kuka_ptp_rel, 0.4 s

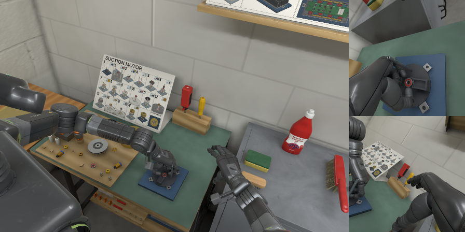R joints 95 53 -128 87 -135 -30 -135, 558 -184 152, 33 56 -76, 49 59 64, 96, tips 15 -12 123, 21 106 124, 4 106 125, -13 107 122, -28 104 102. L joints 63 22 -84 90 48 -56 31, 483 -15 20, -7 5 -100, -74 66 8, 16, tips 17 -25 107, 18 -69 108, 7 -44 73, -10 -41 64, -22 -39 58. Torso joints 319. Base. Camera -17 -388 868, 63 44 -64, 62 -79 7

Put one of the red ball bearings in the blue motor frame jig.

L: PTP_REL {A1 0.64, A2 0.26, A3 0.42, A4 0.93, A5 0.54, A6 -0.98, A7 0.13}
L: GRIP(16.1)
L: SET_ring({ring_x 0.0, ring_y 0.1, ring_z 1.8})
